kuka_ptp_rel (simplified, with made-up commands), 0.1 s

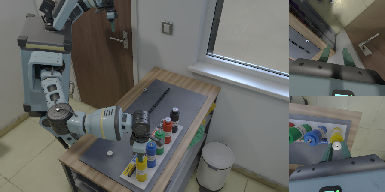R joints 89 85 -72 71 -92 93 11, 376 -684 185, 0 0 -100, -43 -90 0, 27. L joints 124 56 -81 113 107 -105 51, 403 268 358, 8 -1 -100, 17 99 0, 39. Torso joints 491. Base. Camera 242 -1277 1025, 18 75 -64, 97 -24 0

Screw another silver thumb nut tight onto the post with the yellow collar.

R: PTP_REL {A1 -0.46, A2 -0.02, A3 0.53, A4 0.01, A5 -0.07, A6 0.08, A7 11.74}
R: GRIP(17.0)
